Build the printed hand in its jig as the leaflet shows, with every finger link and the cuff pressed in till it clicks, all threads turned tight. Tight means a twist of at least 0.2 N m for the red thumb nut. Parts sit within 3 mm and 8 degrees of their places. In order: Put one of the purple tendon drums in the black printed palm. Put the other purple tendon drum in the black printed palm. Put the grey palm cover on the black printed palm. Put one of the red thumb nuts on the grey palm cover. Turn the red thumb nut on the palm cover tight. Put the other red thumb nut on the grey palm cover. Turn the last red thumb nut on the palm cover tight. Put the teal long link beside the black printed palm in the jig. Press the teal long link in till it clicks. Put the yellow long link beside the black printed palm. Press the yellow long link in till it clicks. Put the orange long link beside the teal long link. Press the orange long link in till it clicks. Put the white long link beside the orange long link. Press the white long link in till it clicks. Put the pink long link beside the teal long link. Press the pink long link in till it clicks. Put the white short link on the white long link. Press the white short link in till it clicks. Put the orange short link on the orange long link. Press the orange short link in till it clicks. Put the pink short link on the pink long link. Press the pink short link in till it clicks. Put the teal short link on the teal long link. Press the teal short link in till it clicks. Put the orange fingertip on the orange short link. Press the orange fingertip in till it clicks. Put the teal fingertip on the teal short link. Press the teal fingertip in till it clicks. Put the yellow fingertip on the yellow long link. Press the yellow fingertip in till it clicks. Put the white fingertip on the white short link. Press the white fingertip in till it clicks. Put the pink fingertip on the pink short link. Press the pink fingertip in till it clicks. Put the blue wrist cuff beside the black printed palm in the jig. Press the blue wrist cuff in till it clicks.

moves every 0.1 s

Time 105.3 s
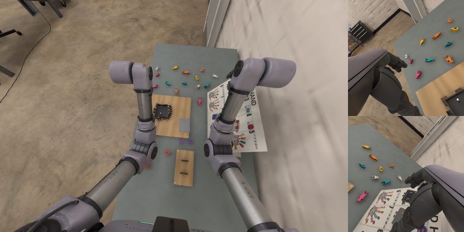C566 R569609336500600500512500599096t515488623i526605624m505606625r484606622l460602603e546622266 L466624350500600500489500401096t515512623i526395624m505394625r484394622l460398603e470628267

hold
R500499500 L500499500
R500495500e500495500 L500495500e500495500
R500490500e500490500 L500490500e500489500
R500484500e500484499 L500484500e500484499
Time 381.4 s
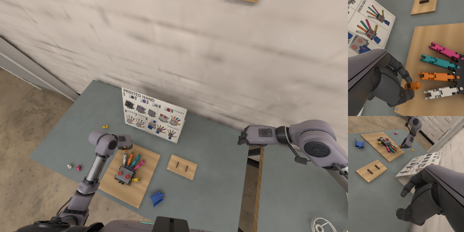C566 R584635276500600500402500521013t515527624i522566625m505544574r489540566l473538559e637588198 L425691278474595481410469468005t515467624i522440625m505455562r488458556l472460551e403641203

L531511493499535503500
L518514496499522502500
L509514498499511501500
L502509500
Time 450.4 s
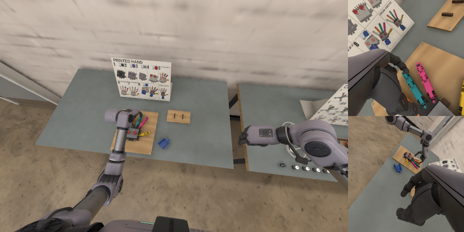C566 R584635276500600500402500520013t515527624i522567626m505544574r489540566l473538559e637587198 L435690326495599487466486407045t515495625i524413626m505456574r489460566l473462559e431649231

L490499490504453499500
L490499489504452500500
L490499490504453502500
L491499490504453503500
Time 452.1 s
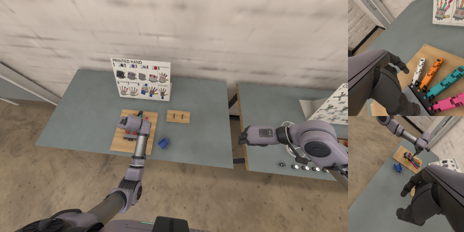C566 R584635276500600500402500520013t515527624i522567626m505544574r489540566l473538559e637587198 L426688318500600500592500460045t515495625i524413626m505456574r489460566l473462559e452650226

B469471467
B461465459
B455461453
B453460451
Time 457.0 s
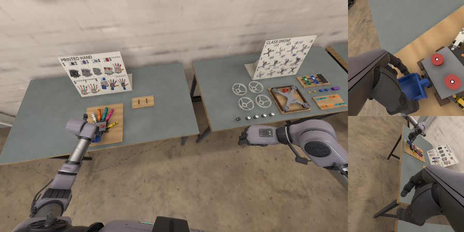C566 R584635276500600500402500520013t515527624i522567626m505544574r489540566l473538559e637587198 L368695298531595503592469524034t515489625i523424625m505456567r488459559l473461554e388631220

L497509499500499500500
hold
hold
hold
L500500499
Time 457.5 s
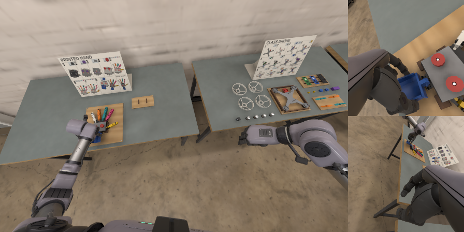C566 R584635276500600500402500520013t515527624i522567626m505544574r489540566l473538559e637587198 L367697298531595504592469525034t515489625i523424625m505456567r488459559l473461554e388632221

L499500499500500499500
L498501499
L498501499500500499500
L499503499
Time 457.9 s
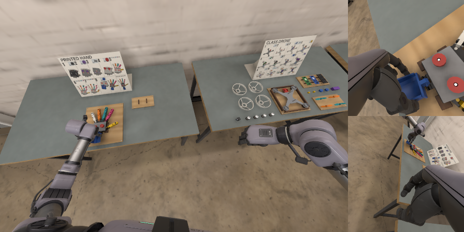C566 R584635276500600500402500520013t515527624i522567626m505544574r489540566l473538559e637587198 L367697297532595504592468525034t515489625i523424625m505456567r488459559l473461554e387631220

L499504500
hold
L500502500t500494499
L499501499
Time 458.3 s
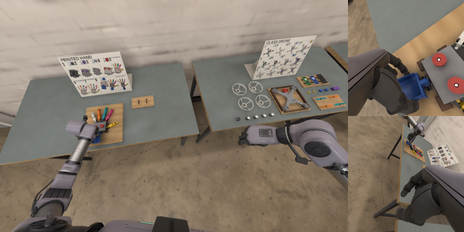C566 R584635276500600500402500520013t515527624i522567626m505544574r489540566l473538559e637587198 L366698297532595504591468525034t515489625i523424625m505456567r488459559l473461554e388632220

L499501499500500503500
L501501500499500509500
L504503501498500515500
L506504501498500517500
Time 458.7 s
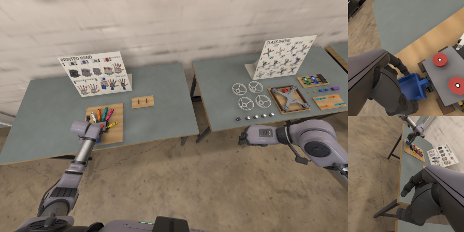C566 R584635276500600500402500520013t515527624i522567626m505544574r489540566l473538559e637587198 L366699297521598502595479525034t514489624i523425625m505456567r488459559l473461554e393636221

L506504501498499517500
L505505501498499513500
L503505501499500508500
L501504500
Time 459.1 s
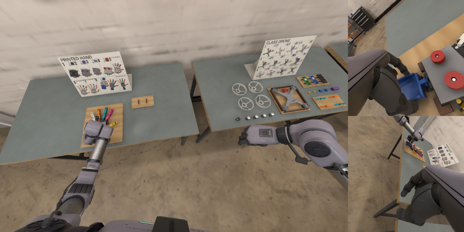C566 R584635276500600500402500520013t515527624i522567626m505544574r489540566l473538559e637587198 L367701297503600500597497526034t514489624i523425625m505456567r488459559l473461554e404642223

hold
hold
hold
Lt501497500i500502500
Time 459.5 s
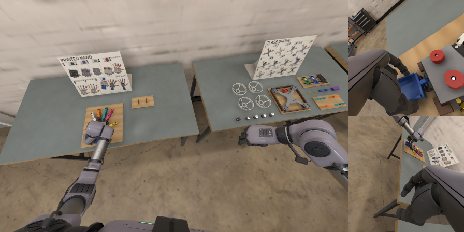C566 R584635276500600500402500520013t515527624i522567626m505544574r489540566l473538559e637587198 L367701297502600500597498526034t514489624i523425625m505456567r488459559l473461554e405642223

Lt500501500i500501500
Li500499500
hold
Lt500501500i500499500
Li500499500
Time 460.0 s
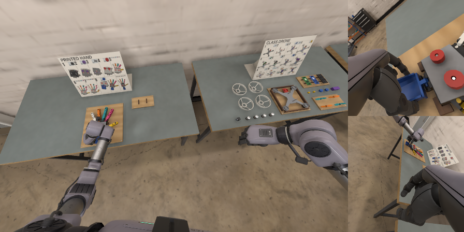C566 R584635276500600500402500520013t515527624i522567626m505544574r489540566l473538559e637587198 L368701297502600500597498526036t514491624i523423626m505456567r488459559l473461554e405642223

Lt500505500i501495500
Lt500504500i500493500m500500504r500501504l500501503
Lt501502500m500500506r500501505l500501504
Lt500499500m500500506r500501506l500501505
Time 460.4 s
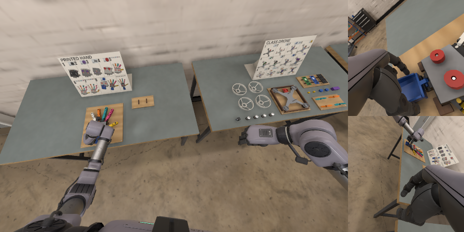C566 R584635276500600500402500520013t515527624i522567626m505544574r489540566l473538559e637587198 L368701297502600500597498526043t515494624i524417626m505457571r489460563l473462557e405642223

L500497500t500497500m500500504
L500492500t500498500i500499500
L500488501t501496500i500504500r500500501l500500501
L501485502500500498500t500494500i499507500m500500501r500500501
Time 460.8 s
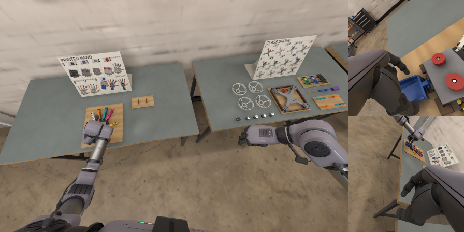C566 R584635276500600500402500520013t515527624i522567626m505544574r489540566l473538559e637587198 L368698297502600500597498526039t515491624i524418626m505457574r489460565l473462559e403642222

L502487505501500495500t500491500i499510500
L502493507502500493500t500489500i499511500
L503498509503500491500t500491500i499511500
L504498509503500491500t500492500i499505500
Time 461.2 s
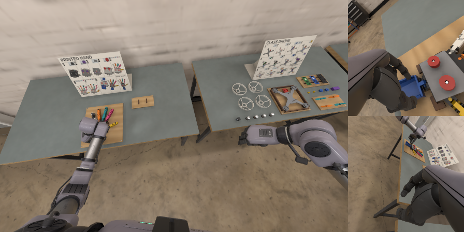C566 R584635276500600500402500520013t515527624i522567626m505544574r489540566l473538559e637587198 L369695301513599504596487526021t515480624i522431626m505457574r489460566l473462559e399639223

L503498510502500491500i500502500
L503499510502500491500t500498500i499506499m500500499r500500499l500500499
L503501508502500492500t500501500i500502500m500499500r500500501l500500501
L503503505502500494500t500498500i500502500m500499500r500500501l500500501
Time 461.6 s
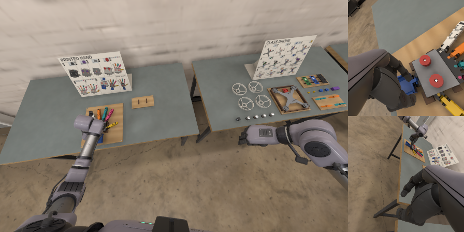C566 R584635276500600500402500520013t515527624i522567626m505544574r489540566l473538559e637587198 L371695304524597506593475525017t515477624i522435625m505456574r489460566l473462559e396637225

L502505503502500496500t500499500i500501500m500500501r500500501l500500501
L500505501t501494499i500506498m500501498r500500498l500500498
L500505500t500498500i500499500m500501500r500500499l500500499
L500506500i500501500
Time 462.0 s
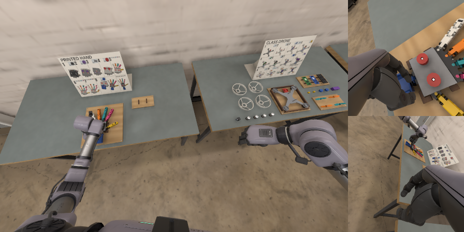C566 R584635276500600500402500520013t515527624i522567626m505544574r489540566l473538559e637587198 L372697305527596508593472525012t515473624i522437625m505457574r489460565l473462559e396637226

L500507500t500497500i500502500m500500498r500500498l500500499
L498508500t500501500i500499500m500499500r500500501l500500501
L497510500t500500501i500497500m500500501
L499512500i501493502m500500502
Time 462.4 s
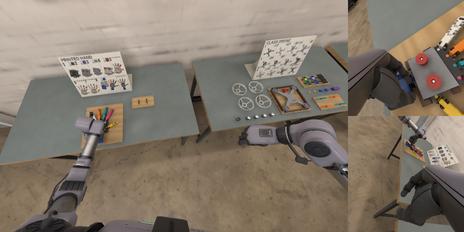C566 R584635276500600500402500520013t515527624i522567626m505544574r489540566l473538559e637587198 L370700305526596508593473525009t515474624i521443622m505457574r489460566l473463560e397638226

L500513499
L502513499i501488504
Lt500500499i501484505
L505510500i502481506
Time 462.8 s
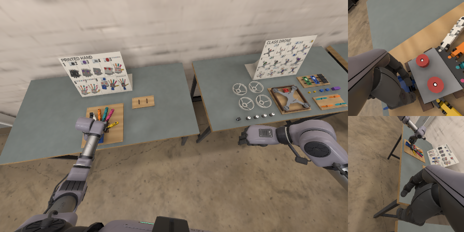C566 R584635276500600500402500520013t515527624i522567626m505544574r489540566l473538559e637587198 L369701305525596508593473525006t515473625i521448620m505457574r489460566l473462560e397638226

Li502478507
Li502476507
Li502473507
L507503501i503471508
L509490501i503468508
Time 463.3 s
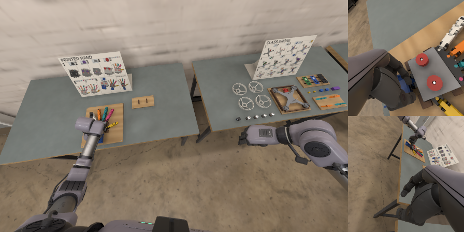C566 R584635276500600500402500520013t515527624i522567626m505544574r489540566l473538559e637587198 L370700305526596508593473525009t515473624i521442622m505457574r489460566l473462560e397638226

L508481501t500503500i504462505
L503478500t500507500i503464500
L500471499t500510500i501490498
L500460500t500510500i499508499
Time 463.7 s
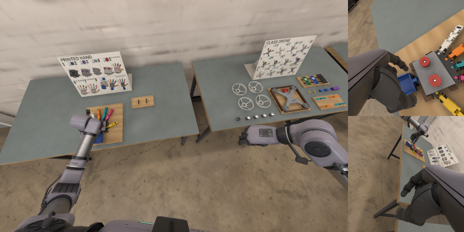C566 R584635276500600500402500520013t515527624i522567626m505544574r489540566l473538559e637587198 L372689305526596508593473525034t515481624i525407626m505457574r489460566l473462560e393635225

L499458500i499515500
L500467500i499512500
L500480500
L501491500
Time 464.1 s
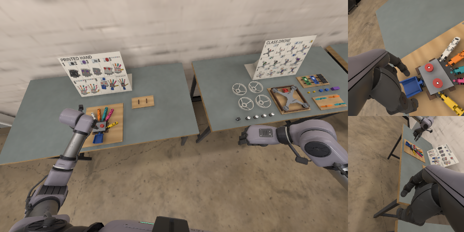C566 R584635276500600500402500520013t515527624i522567626m505544574r489540566l473538559e637587198 L371677305526596508593473525032t515486624i523421626m505457574r489460566l473462560e385628224

hold
L500500500
hold
L501501502500505500500t500499500i500503500
L504502503499513501500t500495500i499507500
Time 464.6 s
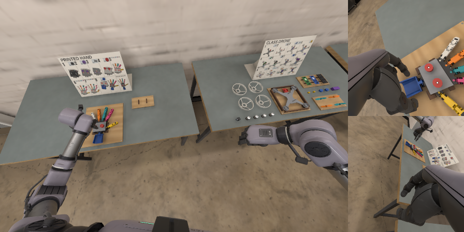C566 R584635276500600500402500520013t515527624i522567626m505544574r489540566l473538559e637587198 L372677305527596507593472522032t515486624i523422626m505457574r489460566l473462560e384628224

L509503505499524502500t500492500i499510500
L514505509500536503500t500491500i500505500
L516506510501544504500t500497500i500504500
L518507510502547504500t500497500i500502500
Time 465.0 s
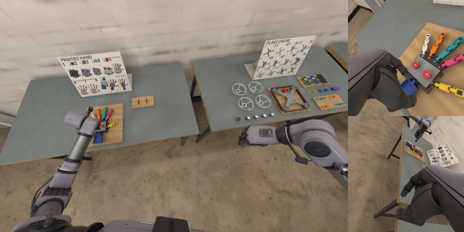C566 R584635276500600500402500520013t515527624i522567626m505544574r489540566l473538559e637587198 L377678308523597494594476477019t515477624i523430626m505457574r489460566l473462560e388631222

L517506510502546504500t500501500
L517506510503546503500t500496500i499506499m500500498r500500498l500500498
L518506510504547502500t500499500i500501500m500500499r500500499l500500499
L518506508504547502500t500498500i500502500
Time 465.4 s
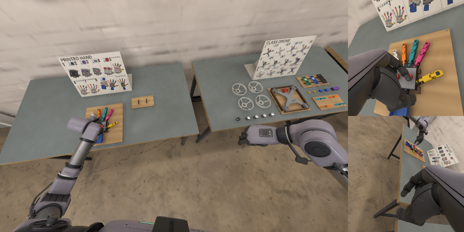C566 R584635276500600500402500520013t515527624i522567626m505544574r489540566l473538559e637587198 L383681312511598486559482422015t515476624i522435625m505457573r489460565l473462559e387631217

L517506508504547502500i500497500m500500501r500500501l500500501
L517506509505546501500i500498500
L517506509505546499500
L516506508504547498500
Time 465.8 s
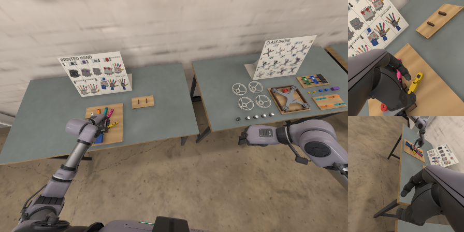C566 R584635276500600500402500520013t515527624i522567626m505544574r489540566l473538559e637587198 L390684315499599488497488401016t515475624i522432625m505457574r489460566l473462559e383628216

L516506508504547498500
L516505509504547498500
L516506508504546497500
L516506509503546496500
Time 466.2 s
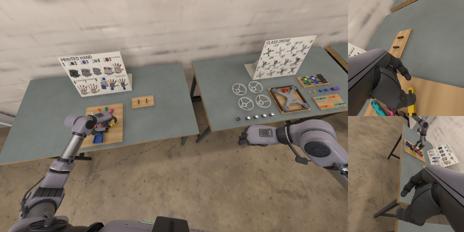C566 R584635276500600500402500520013t515527624i522567626m505544574r489540566l473538559e637587198 L397686319495600496435494425016t515475624i522432625m505457574r489460566l473462559e383627224

L515505508502543496500
L514503507501538496500
L510503505501530497500
L506502504500520498500
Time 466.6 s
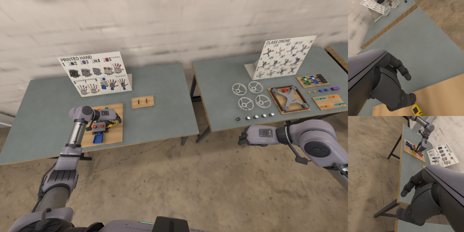C566 R584635276500600500402500520013t515527624i522567626m505544574r489540566l473538559e637587198 L402688322499600501405499470016t515475624i522432625m505457574r489460566l473462559e391630239

L504501502499511499500
hold
hold
hold
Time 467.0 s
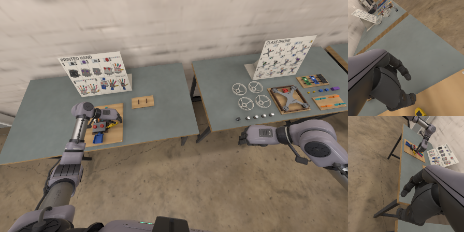C566 R584635276500600500402500520013t515527624i522567626m505544574r489540566l473538559e637587198 L403688323500600500402500479016t515475624i522432625m505457574r489460566l473462559e394631243

hold
B501501500
B505507500
B513516501
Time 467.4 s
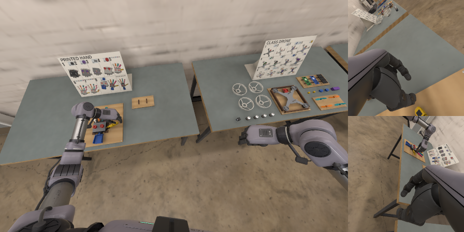C566 R585635276500600500402500520013t515527624i522567626m505544574r489540566l473538559e638587198 L404689322500600500402500479016t515475624i522432625m505457574r489460566l473462559e394630242

B522528501
B530538501
B536545501
B539549502
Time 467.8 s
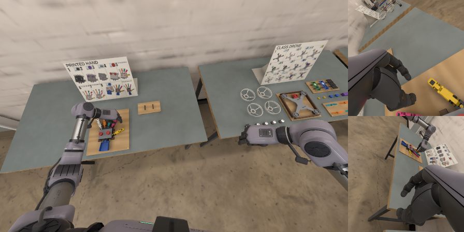C566 R584635276500600500402500520013t515527624i522567626m505544574r489540566l473538559e639587196 L403689322500600500402500479016t515475624i522432625m505457574r489460566l473462559e396630240

B538548502
B535544501
B531539501
B523530501
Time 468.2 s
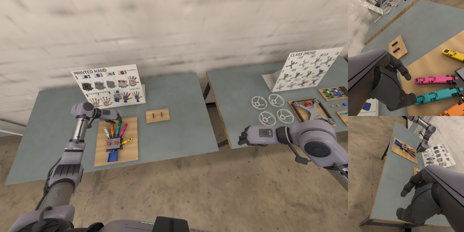C566 R584635276500600500402500520013t515527624i522567626m505544574r489540566l473538559e639587196 L403688323500600500402500479016t515475624i522432625m505457574r489460566l473462559e395631241

B514518501
hold
hold
hold
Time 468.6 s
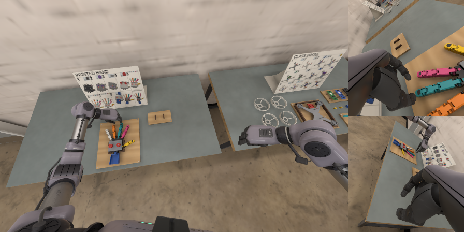C566 R585635276500600500402500520013t515527624i522567626m505544574r489540566l473538559e637587198 L404689322500600500402500479016t515475624i522432625m505457574r489460566l473462559e393630243

hold
hold
hold
L501510501
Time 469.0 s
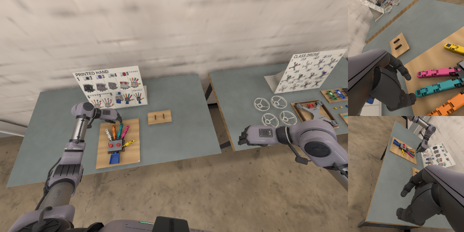C566 R584635276500600500402500520013t515527624i522567626m505544574r489540566l473538559e637587198 L403689323500600500402500479016t515475624i522432625m505457574r489460566l473462559e394631242

L501521502500501500500
L502529502
L502531502t500499500i500501500
L501524501t500496500i500504500
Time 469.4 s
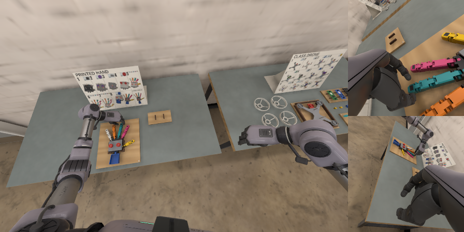C566 R584635276500600500402500520013t515527624i522567626m505544574r489540566l473538559e637587198 L404701323500600499402500480016t515475624i522432625m505457574r489460566l473462559e400633247

L500513500
L499506500t500496500i500504500
L500502500t500496500i500504500
Li500504500
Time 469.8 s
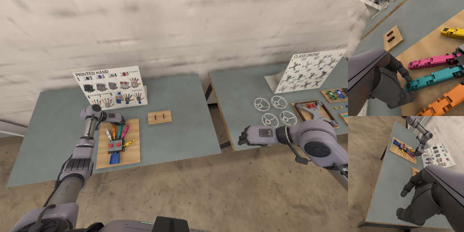C566 R584635276500600500402500520013t515527624i522567626m505544574r489540566l473538559e637587198 L404703324500600500402500480008t515470624i522438625m505457574r489460566l473462559e401633248

Lt500497500i500505500
Lt500499500i500505500
Li500502499
Lt501493498i500506497m500500499r500500499l500500499
Lt501487496i499511495m500500497r500500497l500500497
